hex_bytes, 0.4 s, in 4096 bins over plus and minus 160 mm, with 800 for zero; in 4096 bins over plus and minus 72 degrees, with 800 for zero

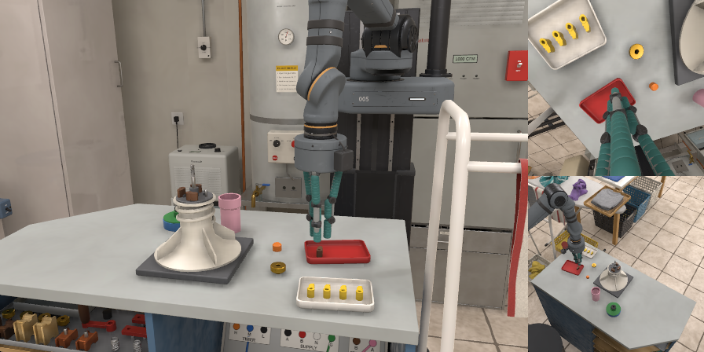R 103 374 878, 0 100 0, -99 0 -15, 17. Camera 436, -1 28 96, 100 2 0

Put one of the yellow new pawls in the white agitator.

AF988C7437F88037AEDE5
